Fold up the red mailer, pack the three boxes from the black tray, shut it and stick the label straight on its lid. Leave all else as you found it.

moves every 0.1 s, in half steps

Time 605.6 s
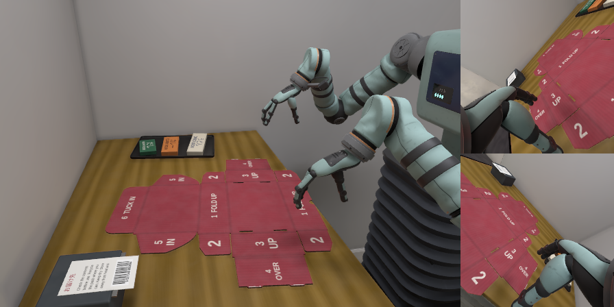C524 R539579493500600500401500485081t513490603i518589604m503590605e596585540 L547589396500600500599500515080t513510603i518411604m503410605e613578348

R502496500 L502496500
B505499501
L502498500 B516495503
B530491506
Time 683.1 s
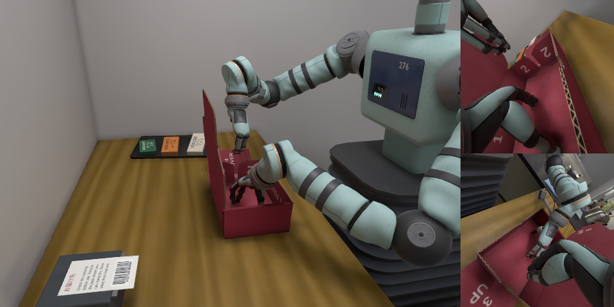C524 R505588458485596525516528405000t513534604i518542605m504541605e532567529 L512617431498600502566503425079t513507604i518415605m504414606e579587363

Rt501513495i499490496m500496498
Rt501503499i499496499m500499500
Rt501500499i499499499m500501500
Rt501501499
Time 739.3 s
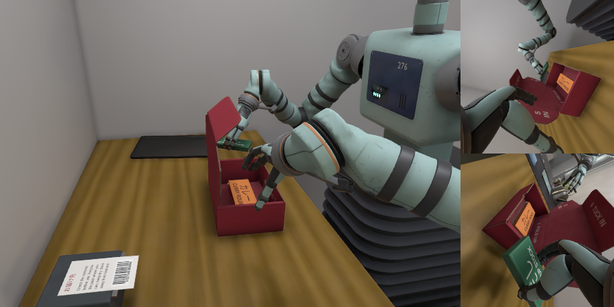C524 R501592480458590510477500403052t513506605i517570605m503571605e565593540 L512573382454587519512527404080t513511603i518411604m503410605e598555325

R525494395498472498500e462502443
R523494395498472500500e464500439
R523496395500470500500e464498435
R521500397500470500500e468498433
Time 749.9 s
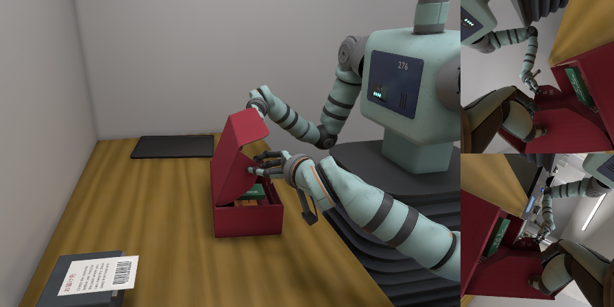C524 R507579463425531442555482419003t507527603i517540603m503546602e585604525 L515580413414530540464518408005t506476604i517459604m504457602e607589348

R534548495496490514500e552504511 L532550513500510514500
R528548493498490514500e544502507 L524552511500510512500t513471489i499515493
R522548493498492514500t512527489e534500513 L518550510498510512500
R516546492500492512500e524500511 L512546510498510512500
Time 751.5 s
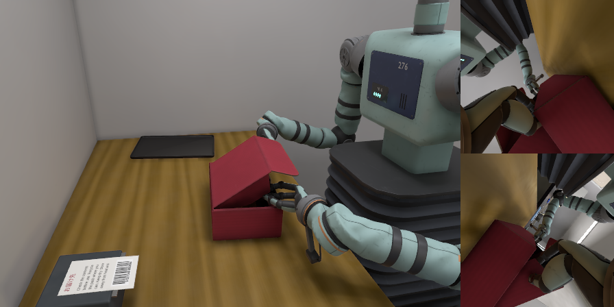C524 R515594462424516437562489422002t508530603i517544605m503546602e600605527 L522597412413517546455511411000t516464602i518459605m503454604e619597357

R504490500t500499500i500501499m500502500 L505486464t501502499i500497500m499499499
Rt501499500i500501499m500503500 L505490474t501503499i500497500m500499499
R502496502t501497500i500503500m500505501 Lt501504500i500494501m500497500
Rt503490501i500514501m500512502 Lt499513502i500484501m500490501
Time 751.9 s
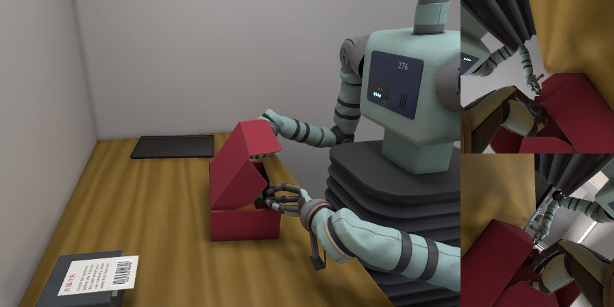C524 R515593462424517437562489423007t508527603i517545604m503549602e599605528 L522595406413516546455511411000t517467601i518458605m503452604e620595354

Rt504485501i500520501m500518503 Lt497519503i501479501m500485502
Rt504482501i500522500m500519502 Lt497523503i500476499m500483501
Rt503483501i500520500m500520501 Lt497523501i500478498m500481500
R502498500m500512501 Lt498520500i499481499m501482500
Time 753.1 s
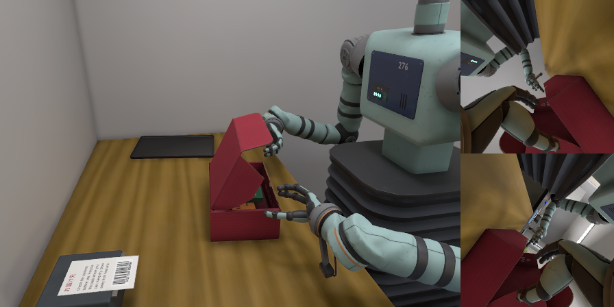C524 R520592469424518437562488422060t513503605i518575605m503575605e605603534 L525594398413517546455511411067t513501605i518421606m504421605e623593350

R497482548503514478500e505488530 L492486428497496474500
R493480530505518470500 L476488443497496466500
R493480522505520470500 L461490459497496466500
R492476518503520470500 L449492475495494466500
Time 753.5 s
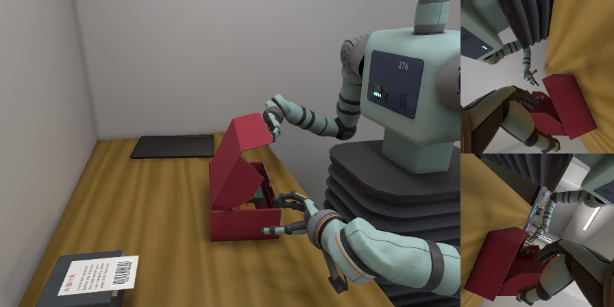C524 R519589477422535448548480415060t513503605i518575605m503575605e605600541 L521592385418537543461519410067t513501605i518421606m504421605e617583339

R490470516503520470500 L438494490495494464500
R486464510503520470500 L432496500495496464500
R482460502501522470500e450494513 L432496502495496464500e412456490
R480456495499522470500 L432496502495494464500e412454498
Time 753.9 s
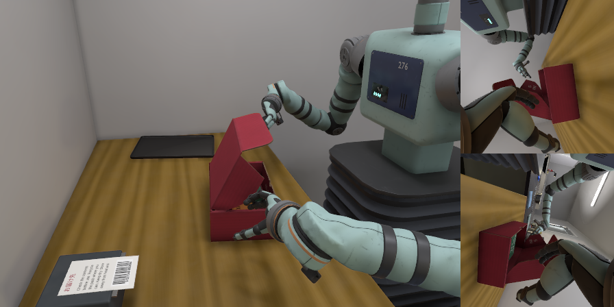C524 R516582480426554461529473408060t513503605i518575605m503575605e596598546 L506593384430560539470525408067t513501605i518421606m504421605e599574335

R480452491497522470500 L430498500495494466500e410458509
R478452491499522470500 L430498500495494466500
R478452491499522470500 L432498502497494466500
R478452493499522470500 L438500508495496466500
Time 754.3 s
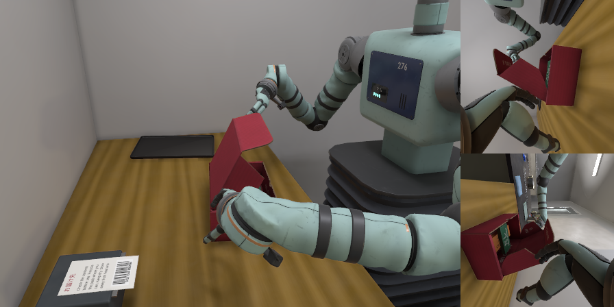C524 R511573478434570472506469405060t513503605i518575605m503575605e578593549 L491594383447577535481529406067t513501605i518421606m504421605e579565340

R478454493499522470500e414462506 L447504519495496464500
R478454493497522470500 L461508533495494466500
R478452491497522470500 L477512547495494466500
R480452491499522470500 L488516558495494466500
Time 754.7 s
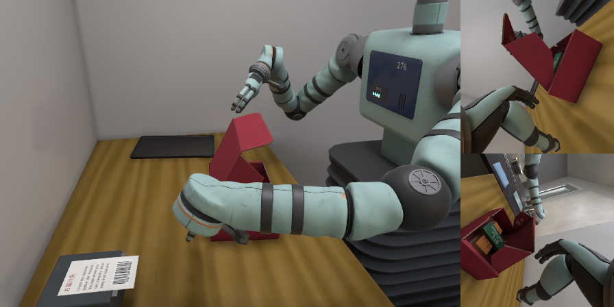C524 R505564477448583482483469406060t513503605i518575605m503575605e559583551 L482597390470590531492530405067t513501605i518421606m504421605e563558351

R478454493499522470500 L494518564495494466500
R478456491499522470500e432432498 L496520566495496466500
R480458487499522470500e438434492 L496520566497496466500
R483462482499524474500e444438486 L504522566497496468500
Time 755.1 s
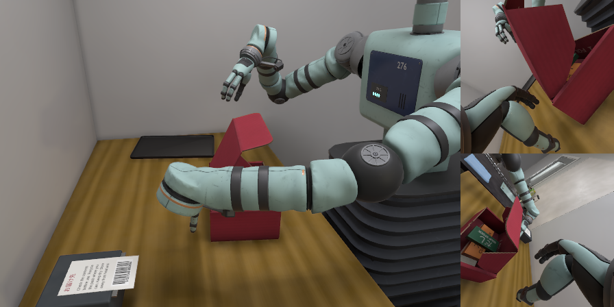C524 R501555475466593489461476411060t513503605i518575605m503575605e544567552 L481602404494596528504528404067t513501605i518421606m504421605e553555365

R487470472497526478500 L518524565497496474500
R493480456497530482500 L521516547496498484500
R500488440496534488500 L513504520
R502494430496534490500
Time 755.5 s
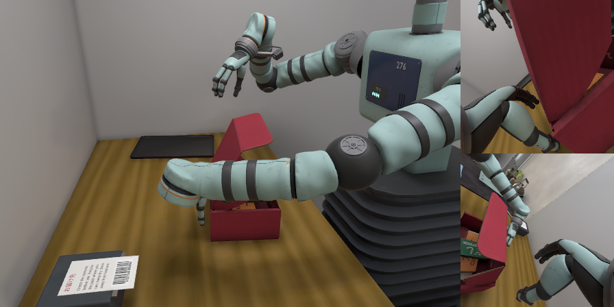C524 R498551466478597494439481423060t513503605i518575605m503575605e533556545 L484606414506597525509525403067t513501605i518421606m504421605e551556371

R502498428496534490500e456474433
R502500428496536490500e460476427
R504500428496536492500e464470425
R504500428496536492500e468468423
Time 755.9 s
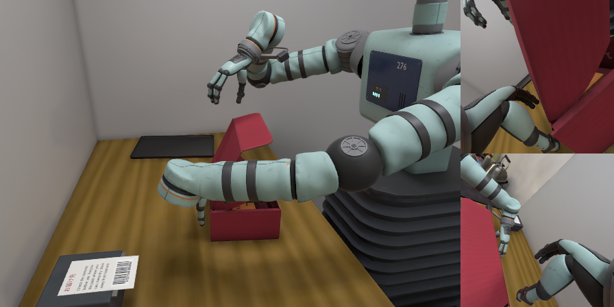C524 R498552451484599497419485443060t513503605i518575605m503575605e524548530 L484606414506596526509525404067t513501605i518421606m504421605e551556371

R504500430494536492500e474468421
R504500430494536490500e480466419
R504500430496536490500e486464418
R503500448496526494500
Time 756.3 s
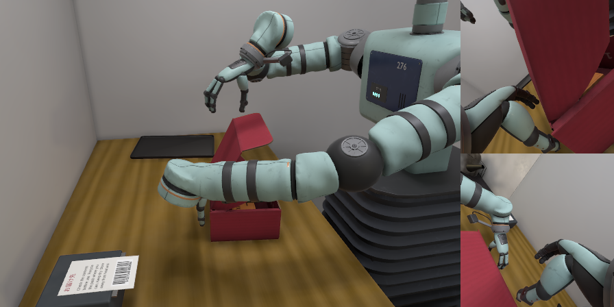C524 R499553435491600498406491468060t513503605i518575605m503575605e519540512 L484606414506596526509525404067t513501605i518421606m504421605e551556371

R505498478
R504496498498502500500
hold
L504496502
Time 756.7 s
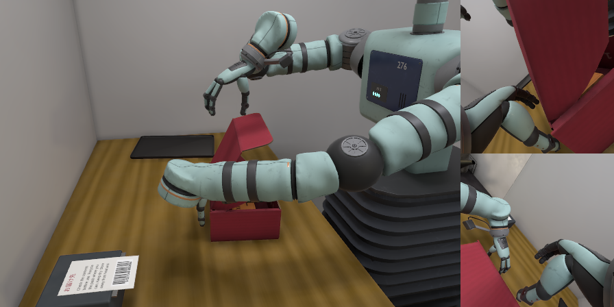C524 R499553432492600498404491473060t513503605i518575605m503575605e519538509 L484606414506596526508525404067t513501605i518421606m504421605e551556371

hold
hold
L506496498
hold
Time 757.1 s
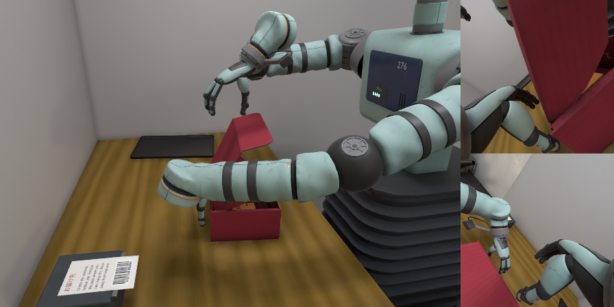C524 R499553432492600497404491473060t513503605i518575605m503575605e519538509 L484606413506596526508525404067t513501605i518421606m504421605e551556371

hold
R506500502 L506496502
R518512503 L512496502
R530522503 L516496502
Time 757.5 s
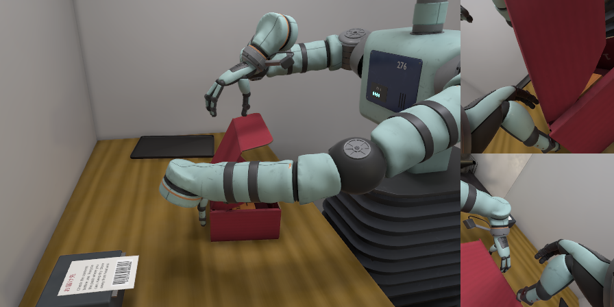C524 R500554432492600497404491473060t513503605i518575605m503575605e519539509 L485606414506596526509525404067t513501605i518421606m504421605e552557369

R536528503
R538530503 L506496500
R544538505
R548546505
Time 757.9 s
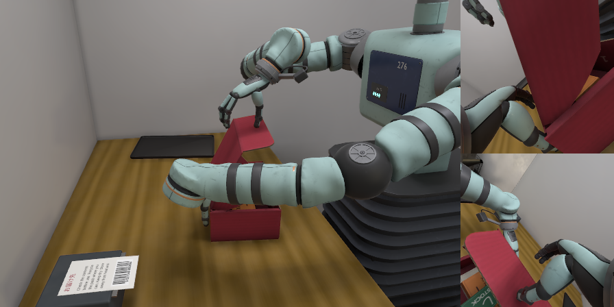C524 R508562433491600497404491473059t513504605i518575605m503575605e520542510 L486606413506596526509525404067t513501605i518421606m504421605e553557368

R550556503e508538498
R548562503500500502500e510548498
R538562503498500512500e514554502 L504496500
R526556505493500524500
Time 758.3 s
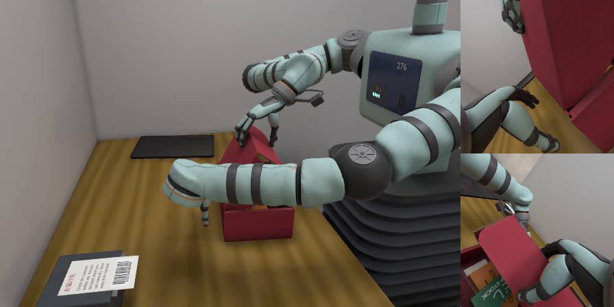C524 R517574433487599496405486473063t513503605i517579605m503577605e522550510 L486606414506596526508525404067t513501605i518421606m504421605e553558368

R514546504491500532500t500501500m500499500
R498532502491500532500t500509500i500496500m500498500
R484524500495500520500t500511500
R478522499
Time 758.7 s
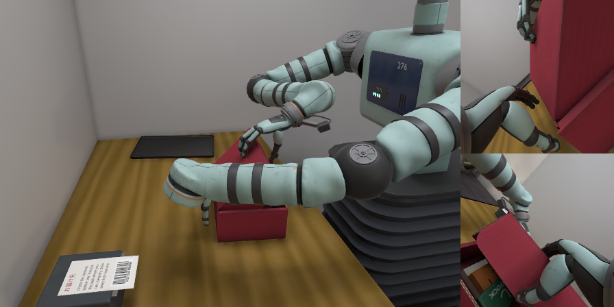C524 R517582433467594491409466474062t513503604i518577605m503576605e525558512 L486606414506596526509525404067t513501605i518421606m504421605e553558368

R482524499500498502500i500495500m500497500
R490528500498498504500t500508500i500494501m500496500
R500528502496500510500
R510524504496502512500t501507500m500498500
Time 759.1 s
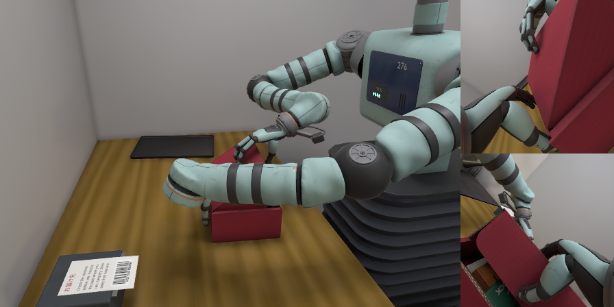C524 R514588433463592489411462474057t512505604i518575605m503574605e525559514 L486606414506596526509525404067t513501605i517421606m504421605e553558368

R514520502498500510500t500505500i500497500
R512516502500500506500t500503500i500498500m500499500e502506498 Li501500500
R506518502500500498500t500502500i500498500m500499500
R498518502502500490500i500498500m500499500
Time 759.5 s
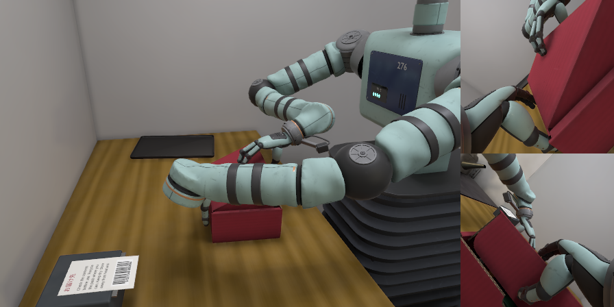C524 R516592433459591488413458475058t513504604i518576605m503575605e526562514 L486606414506596526509525404067t513501605i517421606m504421605e553558368

R500514502507500478500t500502500i500499500
R504508502511500466500
R508506502511500462500e492484498 Li502499500
R510506500511500464500e492482496 Li502499499
